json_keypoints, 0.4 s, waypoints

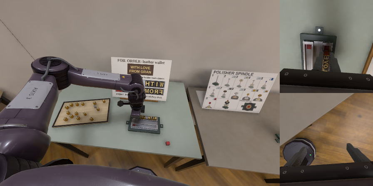R 223 -640 85, 0 0 -100, -39 -92 0, 110. L 445 95 60, 5 1 -100, 99 9 5, 16. Base. Head 11 49. Camera 132 14 654, 64 13 -75, 20 -98 0
{"right": {"points": [223.0, -640.6, 205.4, 248.6, -580.4, 85.6, 198.3, -700.2, 85.1]}, "left": {"points": [440.0, 94.5, 180.3, 463.2, 96.8, 61.2, 427.6, 93.5, 59.6]}, "base": [0.0, 0.0, 0.000], "head": [0.199, 0.850]}

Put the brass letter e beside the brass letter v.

{"right": {"points": [222.5, -640.6, 205.5, 248.2, -580.4, 85.7, 197.8, -700.2, 85.3]}, "left": {"points": [446.5, 93.6, 177.3, 457.1, 94.6, 57.4, 437.2, 92.7, 57.3]}, "head": [0.196, 0.850]}
